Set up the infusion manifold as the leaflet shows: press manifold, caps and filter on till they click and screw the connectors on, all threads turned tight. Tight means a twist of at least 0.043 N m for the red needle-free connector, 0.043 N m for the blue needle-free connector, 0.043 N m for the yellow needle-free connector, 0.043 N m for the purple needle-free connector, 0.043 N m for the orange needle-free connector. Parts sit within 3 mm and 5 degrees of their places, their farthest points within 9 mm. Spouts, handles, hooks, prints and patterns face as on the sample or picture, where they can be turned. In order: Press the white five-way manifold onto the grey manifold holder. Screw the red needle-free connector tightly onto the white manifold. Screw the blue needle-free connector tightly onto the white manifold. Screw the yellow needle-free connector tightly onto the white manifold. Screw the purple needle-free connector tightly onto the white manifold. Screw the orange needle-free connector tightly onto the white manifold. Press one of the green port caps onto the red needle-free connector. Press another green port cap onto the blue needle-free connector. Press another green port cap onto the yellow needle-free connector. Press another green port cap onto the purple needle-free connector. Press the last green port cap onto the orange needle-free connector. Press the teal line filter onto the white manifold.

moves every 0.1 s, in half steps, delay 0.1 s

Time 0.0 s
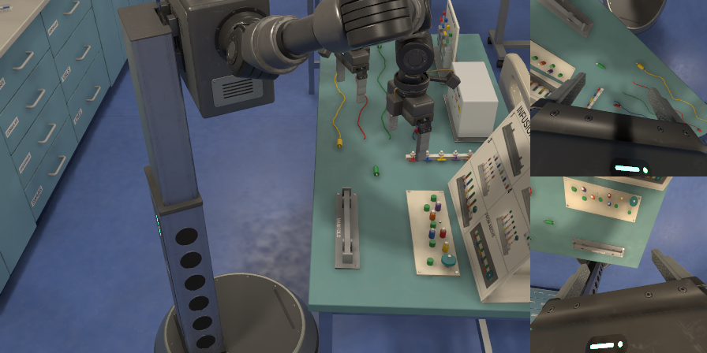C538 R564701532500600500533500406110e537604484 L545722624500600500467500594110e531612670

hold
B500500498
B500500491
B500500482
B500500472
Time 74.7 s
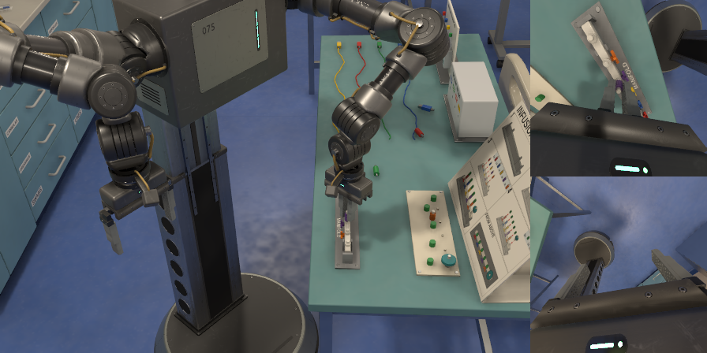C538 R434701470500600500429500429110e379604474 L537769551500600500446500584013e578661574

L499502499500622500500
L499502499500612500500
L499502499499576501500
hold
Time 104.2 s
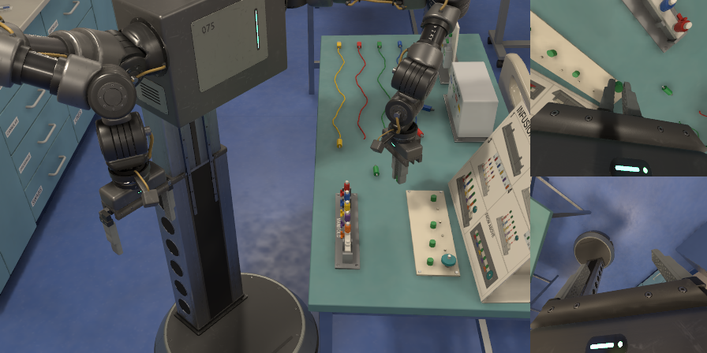C538 R434701470500600500429500429110e379603473 L566759575501600500460501592014e599656611

L383502525e471522423
L392504523
L415512518
L443518513
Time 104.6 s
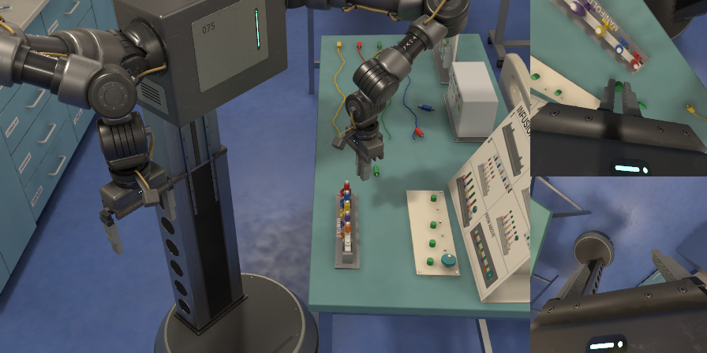C538 R434701470500600500429500429110e379603473 L544759580500600500460501592014e593661597

L474516508
hold
hold
L500500500
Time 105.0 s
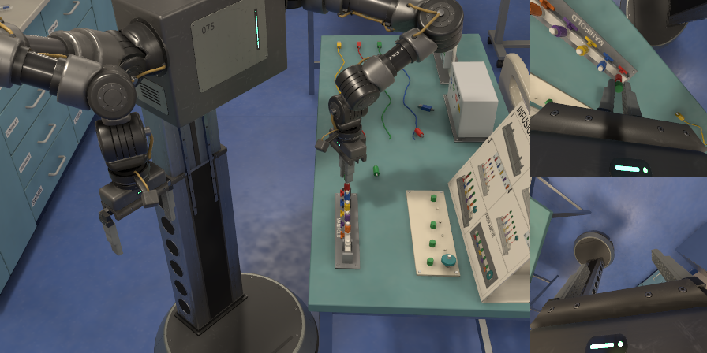C538 R434701470500600500429500429110e379603473 L539762581500600500460500592014e592664594

hold
hold
L499502499
L500506500
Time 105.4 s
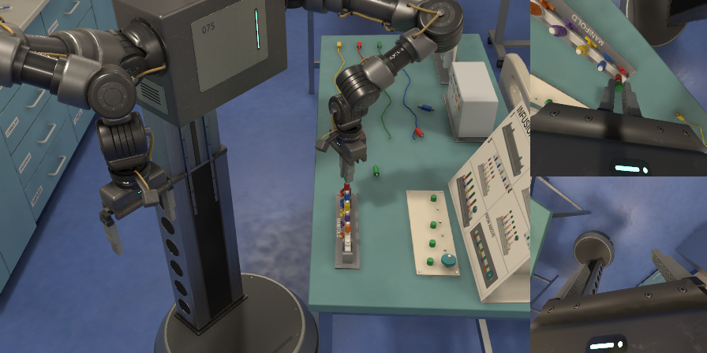C538 R434701470500600500429500429110e379603473 L539762581500600500460500592014e591664594

L500510500
L500510500
L500510500
L500510500
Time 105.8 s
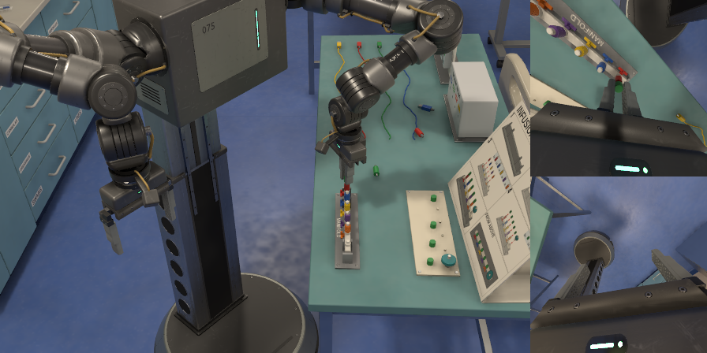C538 R434701470500600500429500429110e379603473 L539764581500600500460500592014e591665594

L500514500
L500514500
L500514500
L500518500
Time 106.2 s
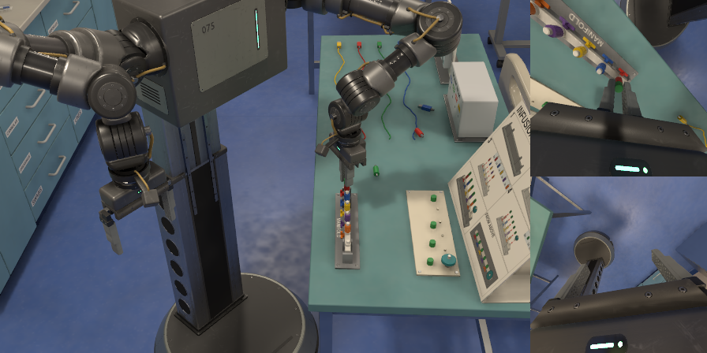C538 R434701470500600500429500429110e379603473 L539765581500600500460500592014e591667594

L500520500501500501500
hold
hold
L500508500
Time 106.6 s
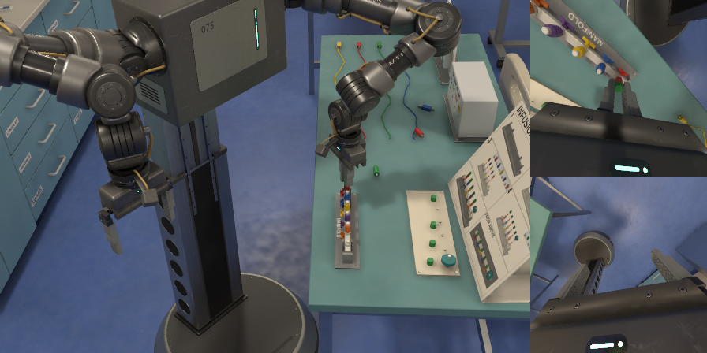C538 R434701471500600500429500429110e379604473 L539765581500600500460500592014e591667594

L500500500
hold
hold
hold
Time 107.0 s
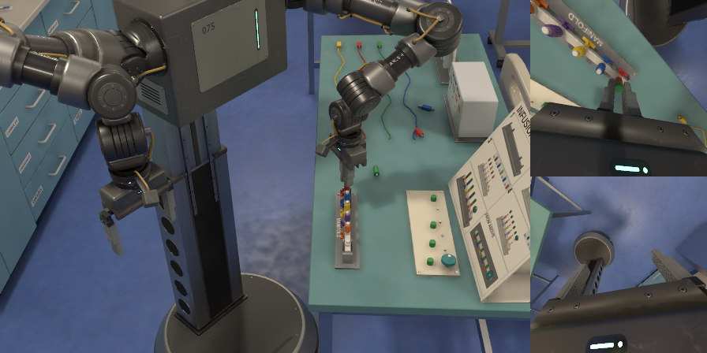C538 R434701470500600500429500429110e379604473 L539765581500600500460500592014e591667594

hold
hold
L500498500500500500512
hold
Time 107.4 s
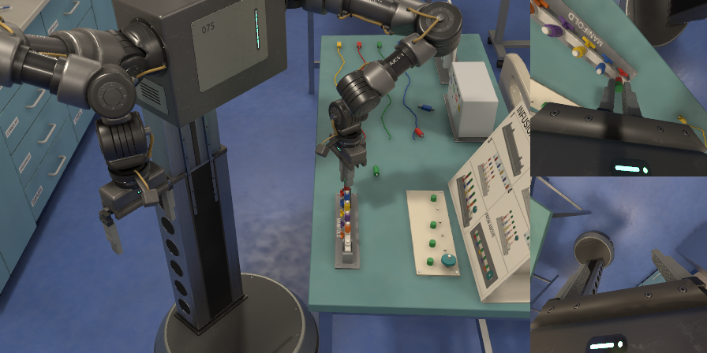C538 R434701470500600500429500429110e379603473 L539765581500600500460500592014e591667594

hold
hold
L500492500
L501476499
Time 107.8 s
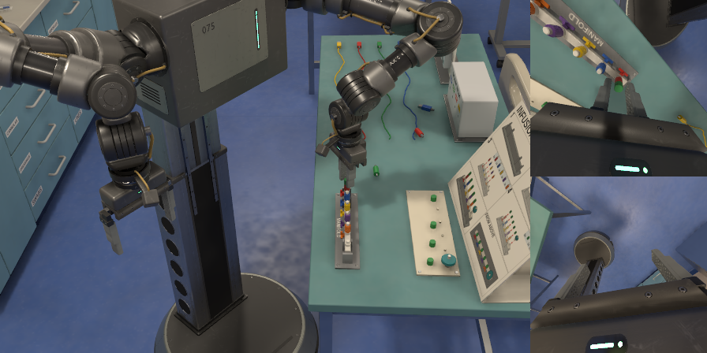C538 R434701470500600500429500429110e379603473 L539765581500600500460500592026e591666594

L516466491
L542466477
L569476465e526454542
L587486456e523458544
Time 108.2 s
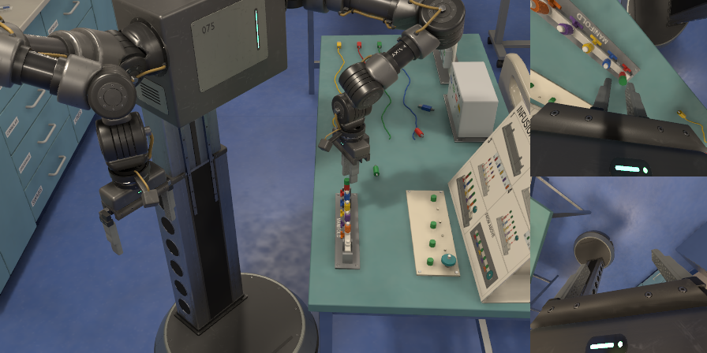C538 R434701470500600500429500429110e379603473 L542760579500600500460500592026e593661596

L598496452e519474543
L600498449e515480536
L598500449
L599502447
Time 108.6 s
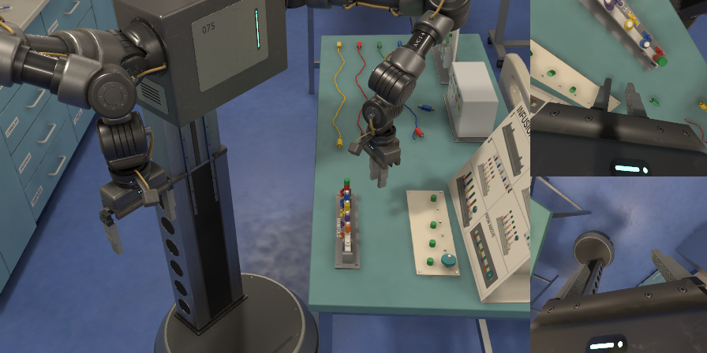C538 R434701470500600500429500429110e379603473 L560758570500600500460500592026e597655604

L598508449
L598518449
L589532454
L579550461
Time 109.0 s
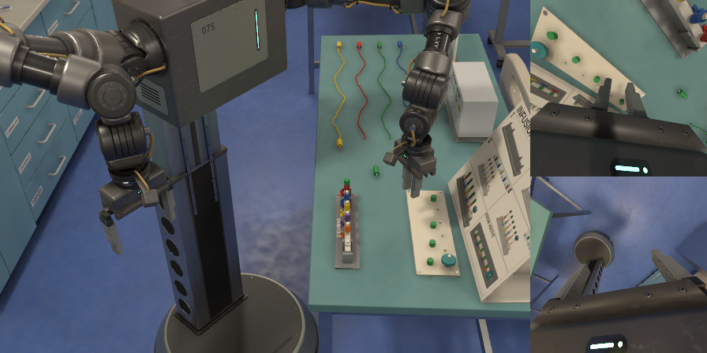C538 R434701470500600500429500429110e379604474 L581760558500600500460499592026e597655604

L554556473
L529552484
L510536493
L501518499
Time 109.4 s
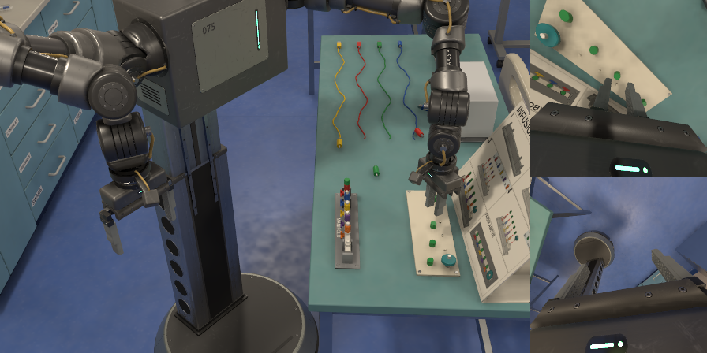C538 R434701470500600500429500429110e379604474 L591770553500600501460499592026e595662600

hold
hold
hold
L500520500
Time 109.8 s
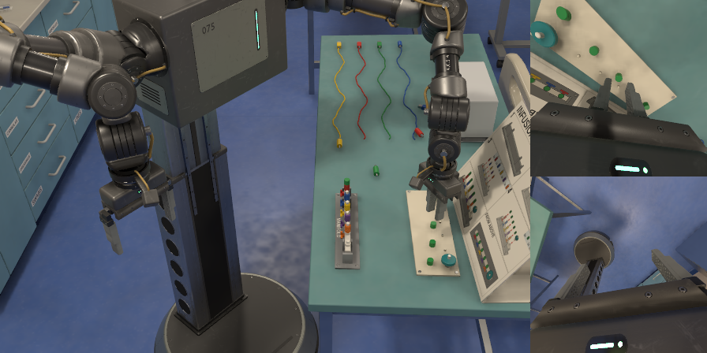C538 R434701470500600500429500429110e379604474 L591771553500600500460500592026e595663600

L501540501
L500552503
L500544503
L499530501
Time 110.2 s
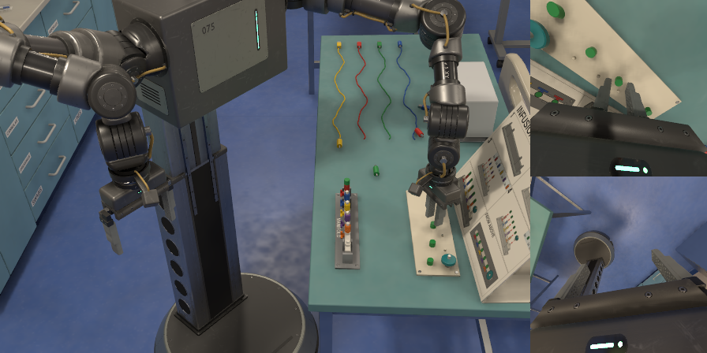C538 R434701470500600500429500429110e379604474 L591777553500600500460500592026e594667599

hold
L499504499
hold
L500500500500500500474
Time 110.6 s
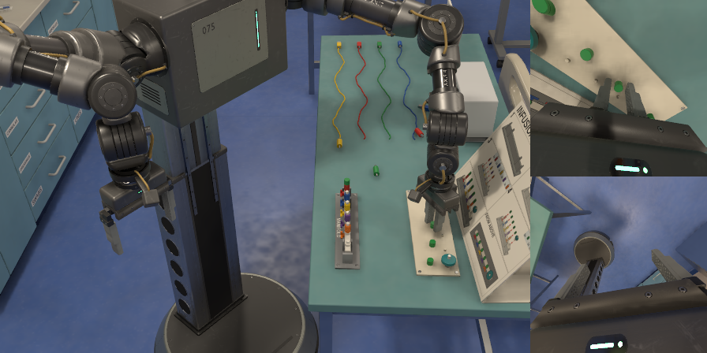C538 R434701470500600500429500429110e379604474 L591781553500600500460500592026e593670599

hold
hold
hold
hold
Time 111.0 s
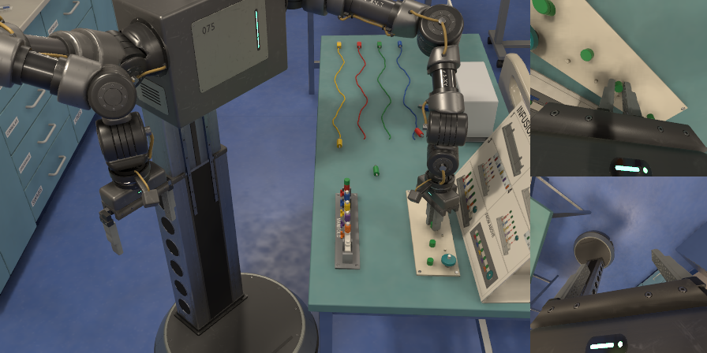C538 R434701470500600500429500429110e379604474 L591781553500600500460500592014e593670599

hold
L500486500
L500462500
L491430503
L477406508
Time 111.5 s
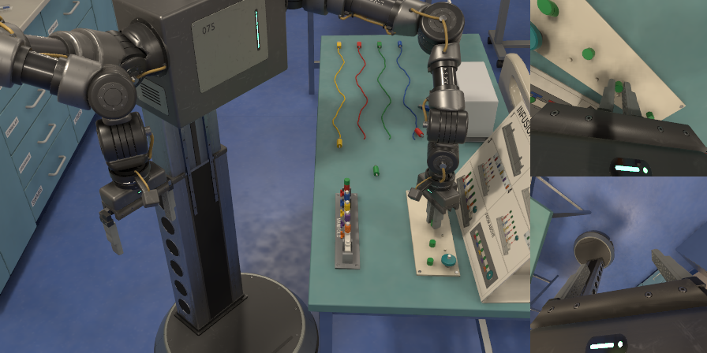C538 R434701470500600500429500429110e379604474 L591777553500600500460500592014e594665600

L450406517
L419424528e511444517
L394454537e503470503
L383480539e497490491
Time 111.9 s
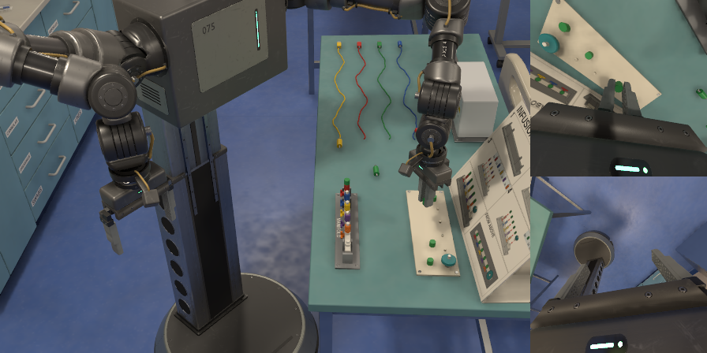C538 R434701470500600500429500429110e379604473 L580760557501600500460500592014e597655604

L379494538e489506474
L380502539
L382500538
L382502538
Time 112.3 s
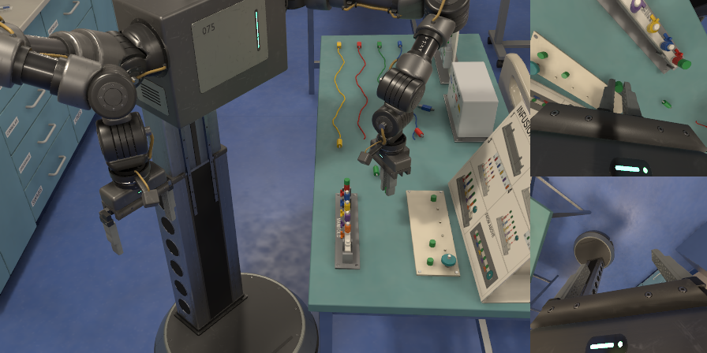C538 R434701470500600500429500429110e379604474 L557759565500600500460500592014e594657597

L402508533
L427516525
L459518514
hold
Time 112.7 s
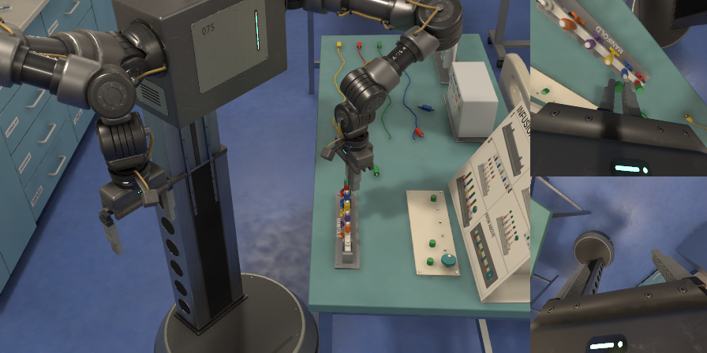C538 R434701470500600500429500429110e379604474 L539761570500600500460500592014e589663589

hold
hold
L500500500
hold
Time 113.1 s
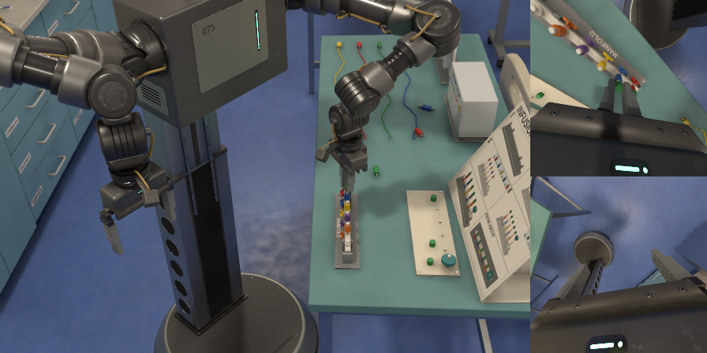C538 R434701470500600500429500429110e379604474 L538762571500600500460500592014e589663588

L499504499
L500506500
L500510500
L500510500
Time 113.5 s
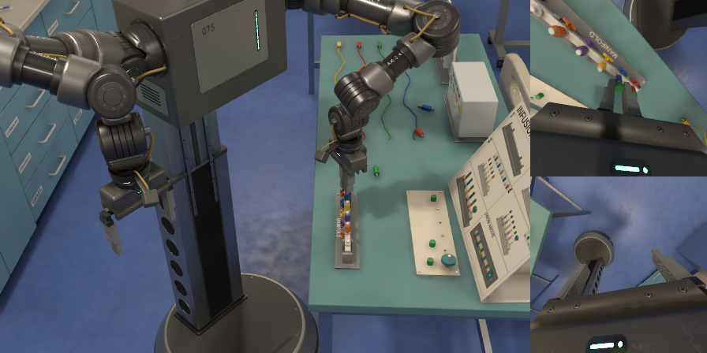C538 R434701470500600500429500429110e379604474 L538763571500600500460500592014e588664588

L500512500
L500512500
L500512500
L500512500
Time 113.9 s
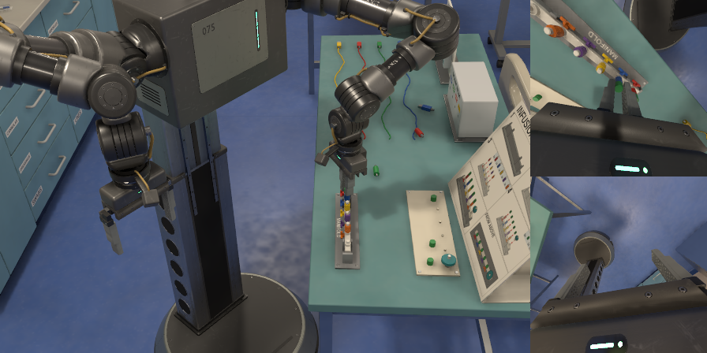C538 R434701470500600500429500429110e379604474 L538765571500600500460500592014e588666589

L500516500
L501520501
hold
hold
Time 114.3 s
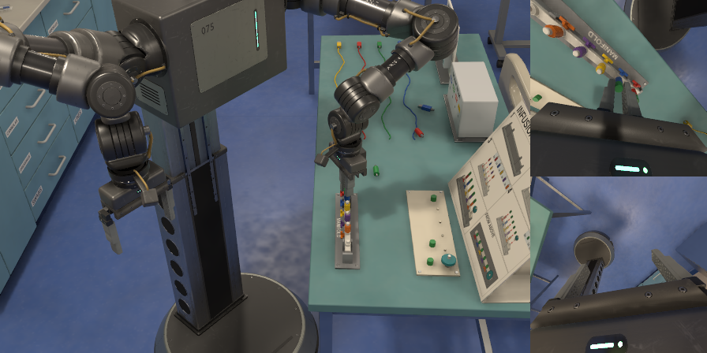C538 R434701471500600500429500429110e379604474 L538765571501600500460500592014e588666589

L500518500
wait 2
L500508500
L500500500
hold
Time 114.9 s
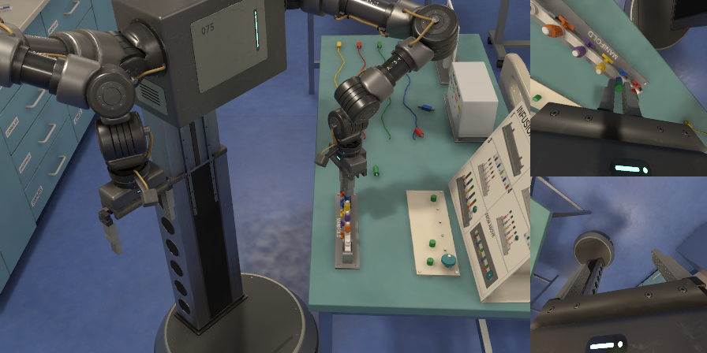C538 R434701471500600500429500429110e379604474 L538765571500600500460500592014e588666589

hold
hold
L500498500500500500512
hold
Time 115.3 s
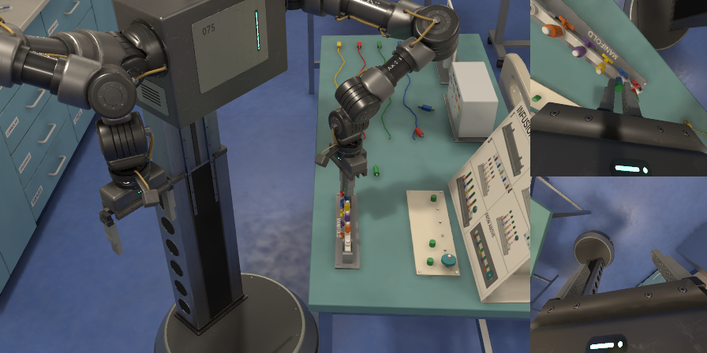C538 R434701470500600500429500429110e379604474 L538765571500600500460500592014e588666589

hold
hold
L500498500
L500484500
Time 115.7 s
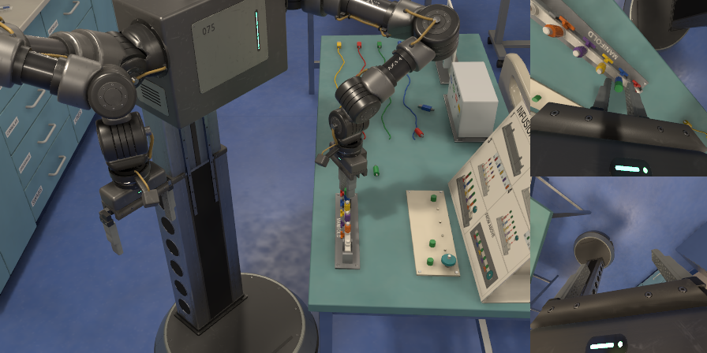C538 R434701470500600500429500429110e379604474 L538765571500600501460500592026e588666589

L506470497
L529464481e512454510
L553472463
L575482448500498500500
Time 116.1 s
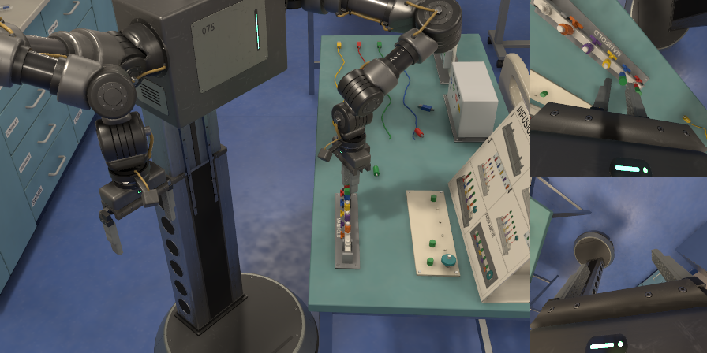C538 R434701470500600500429500429110e379604474 L542759569500600500460500592026e589661589

L588492442
L594498439500496500500
L594500436
L592502435499496499500
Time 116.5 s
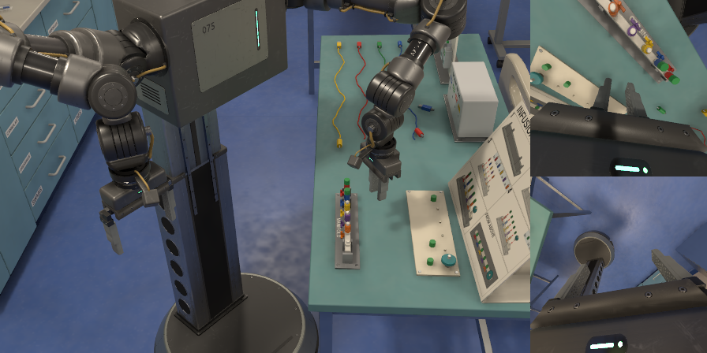C538 R434701470500600500429500429110e379604473 L560758556500600501458499591026e593656595

L591504436
L589512437
L588522442500498500500
L578540448500496500500
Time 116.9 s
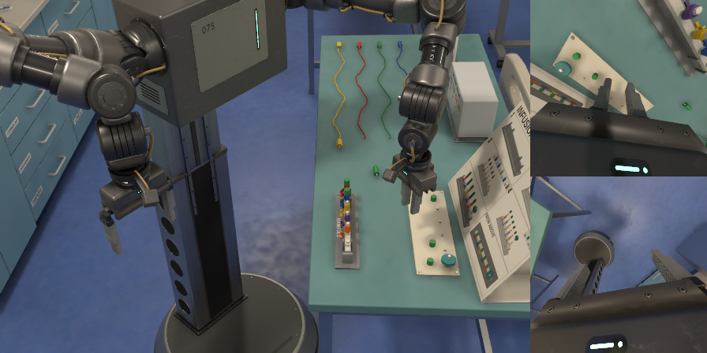C538 R434701470500600500429500429110e379603473 L576759545500600501457499590026e592656593

L563554456
L540558473499498499500
L520546486
L504528496
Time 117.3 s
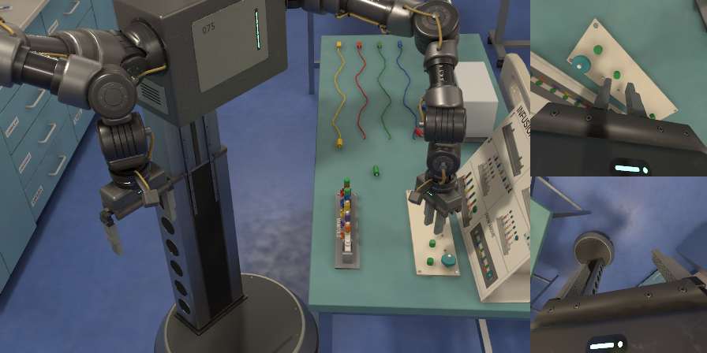C538 R434701470500600500429500429110e379603473 L587770537500600501455499589026e587664586

hold
hold
hold
hold
L500520500
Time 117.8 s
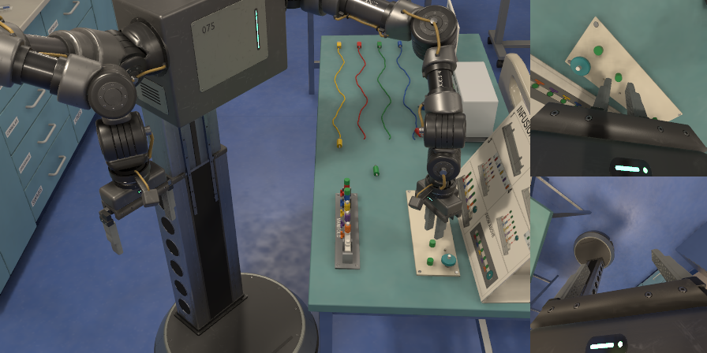C538 R434701470500600500429500429110e379603473 L587771537500600500455500589026e587665586

L501540501
L500552503
L500544500
L500528500
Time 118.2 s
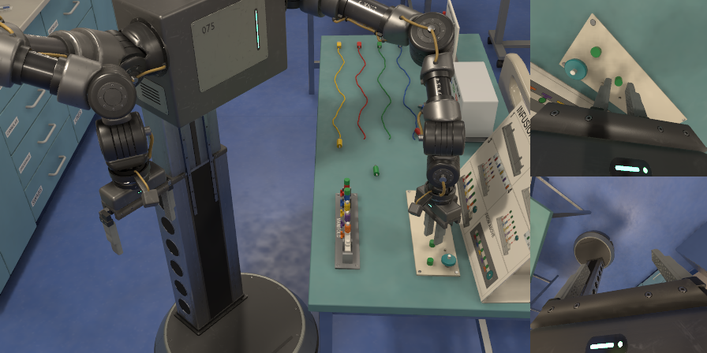C538 R434701470500600500429500429110e379603473 L587778537500600500455500589026e584671585

L500514500
hold
hold
hold
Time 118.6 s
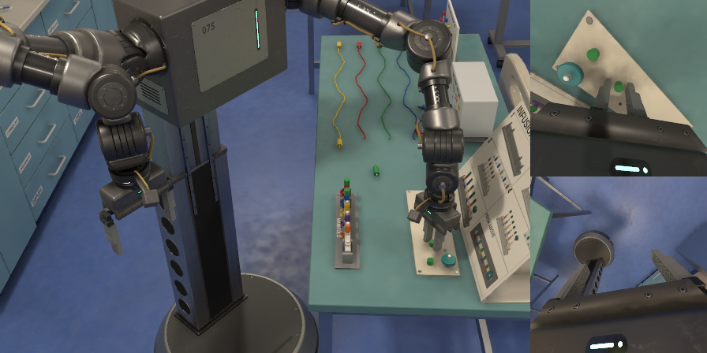C538 R434701470500600500429500429110e379603473 L587781537500600500455500589026e584673584

L500500500500500500474
hold
hold
hold
hold
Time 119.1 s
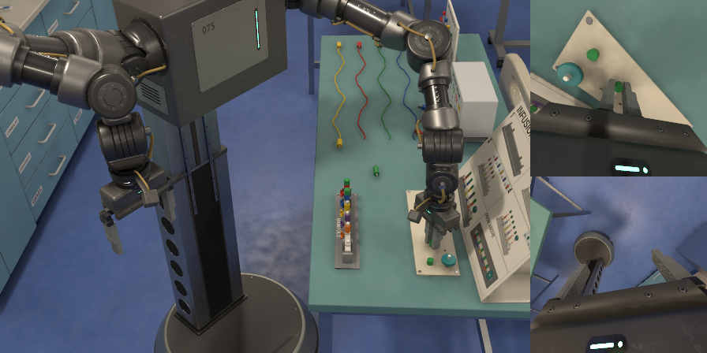C538 R434701470500600500429500429110e379603473 L587781537500600500455500589014e584673584

hold
L500486500
L500462500
L493430504
L480404511e528424521
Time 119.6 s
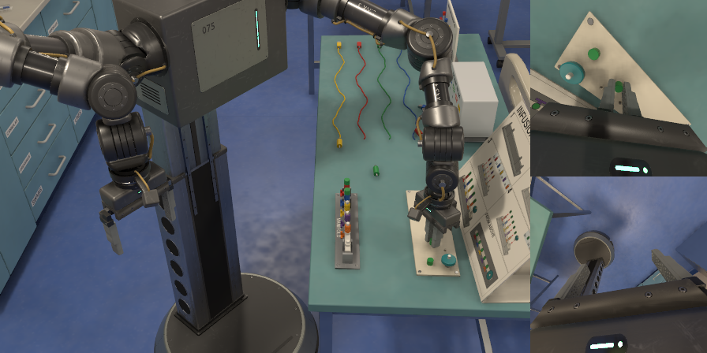C538 R434701470500600500429500429110e379603473 L587778537500600500455500589014e585671585

L453406523e526422525
L424426536e522444526
L400456548e515470522
L392478552
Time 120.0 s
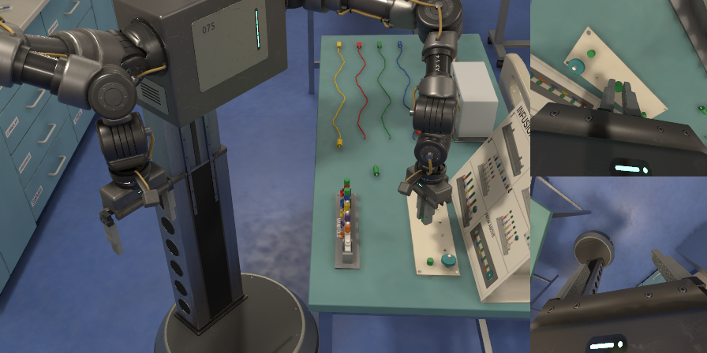C538 R434701470500600500429500429110e379604473 L579762541501600500455500589014e590657590

L388494554
L387500555
L388502554
L390502552
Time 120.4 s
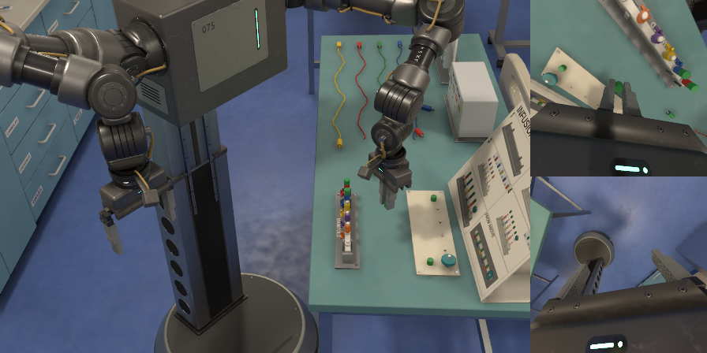C538 R434701470500600500429500429110e379603473 L555759552500600500455500589014e590658589

L407508544
L431516532
L463518519
L484510509
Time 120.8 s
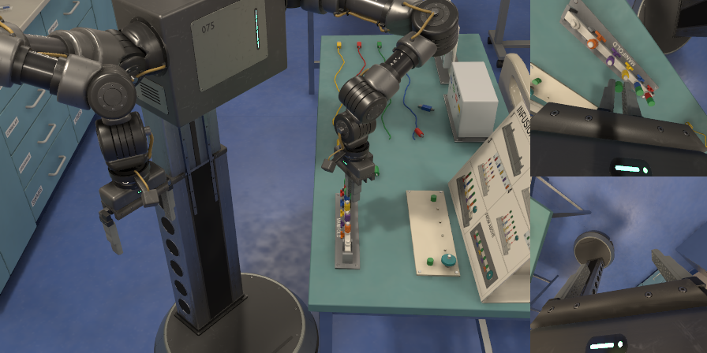C538 R434701470500600500429500429110e379603473 L539760560500600500455500589014e586662585

L497504503
hold
L500500500
hold
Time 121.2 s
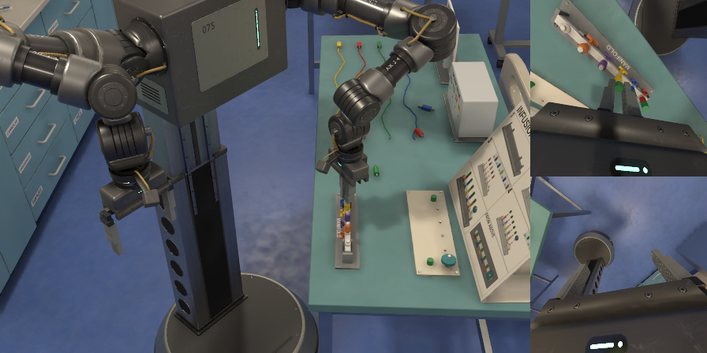C538 R434701470500600500429500429110e379603473 L537762561500600500455500589014e585663584

L500502500
L500506500
L500510500
L500510500
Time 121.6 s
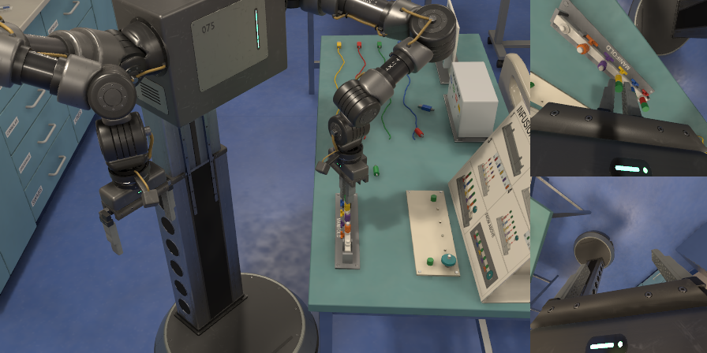C538 R434701470500600500429500429110e379603473 L537763561500600500455500589014e585664584

L500510500
L500512500
L500514500e497506497
L500514500
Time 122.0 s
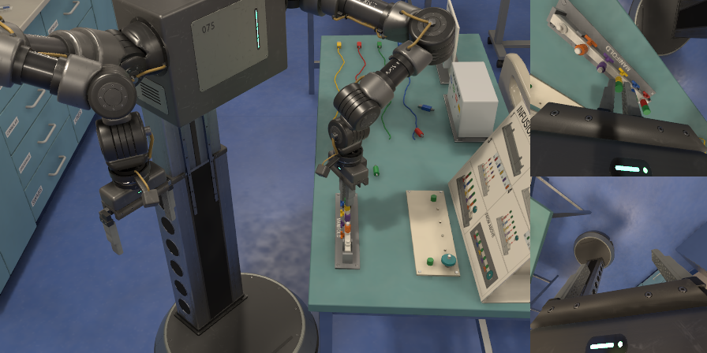C538 R434701470500600500429500429110e379603473 L537765561500600500455500589014e585666584

L500516500
L500520500
hold
L500518500
hold
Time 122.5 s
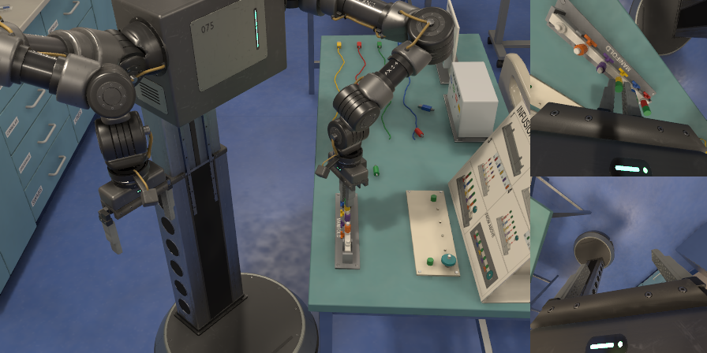C538 R434701471500600500429500429110e379603473 L537765561501600500455500589014e585665583

hold
L500508500
L500500500
hold
L500498500
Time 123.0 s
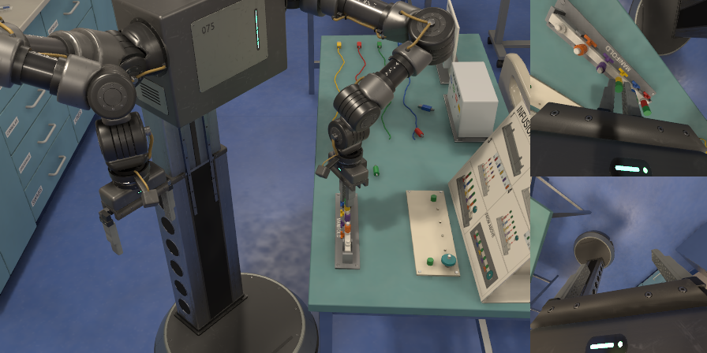C538 R434701470500600500429500429110e379604473 L537765561500600500455500590014e585665584

hold
hold
L500498500500500500512
hold
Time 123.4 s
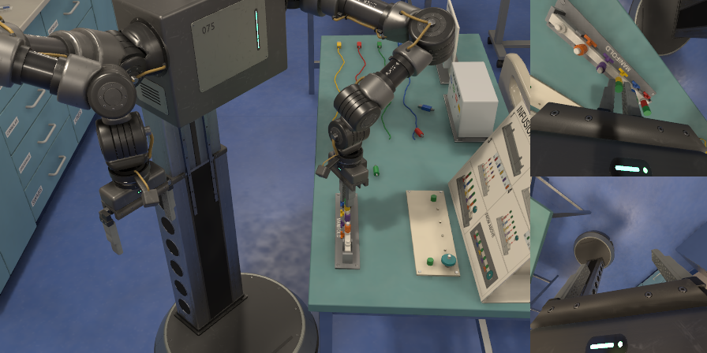C538 R434701470500600500429500429110e379604474 L537765561500600500455500589014e585665584

hold
hold
L500492500
L501476499
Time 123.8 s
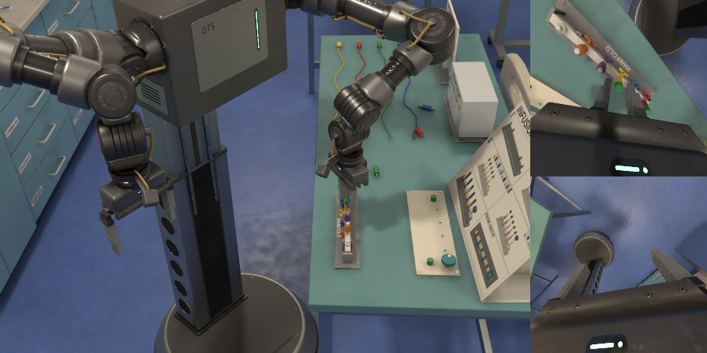C538 R434701470500600500429500429110e379603473 L537765561500600500455500589026e585665584

L516464488500488500500
L539466469500468500500
L556478452500446500500
L567488442500432500500
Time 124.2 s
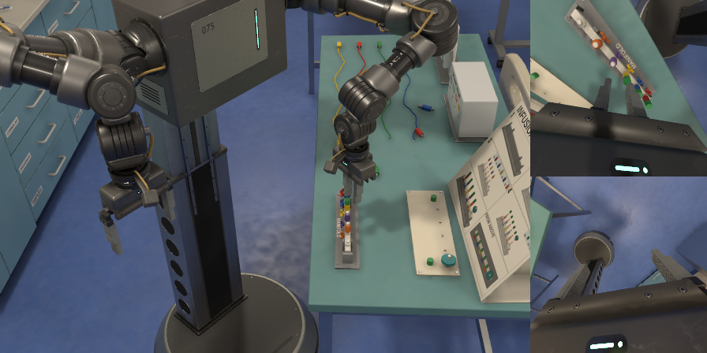C538 R434701470500600500429500429110e379603473 L542759557500600500444500583026e586660585

L569496442500424500500
L571498441500420500500
L569500442499420499500
L568500441499420499500
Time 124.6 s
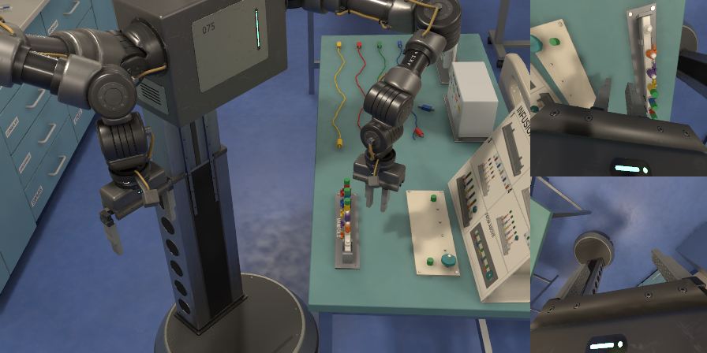C538 R434701470500600500429500429110e379604473 L555758545499600501410499545026e588659587

L568502441499420499500e492508488
L568504441500420500500e486508480
L571510441500420500500
L569518442500420500500
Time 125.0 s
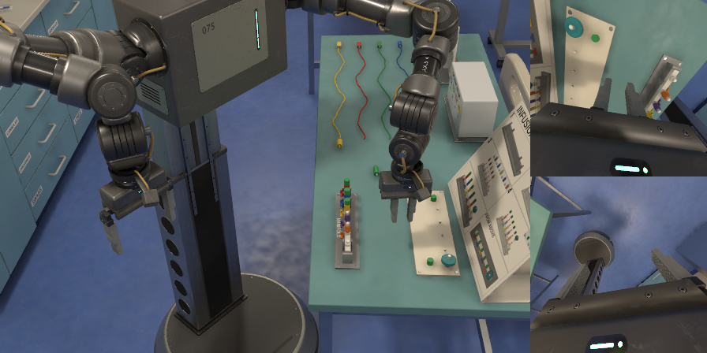C538 R434701470500600500429500429110e379604474 L570759532499600501401499485026e586662584

L562530447500422497500
L556546452500424497500
L542554463499438499500
L526552478499462499500
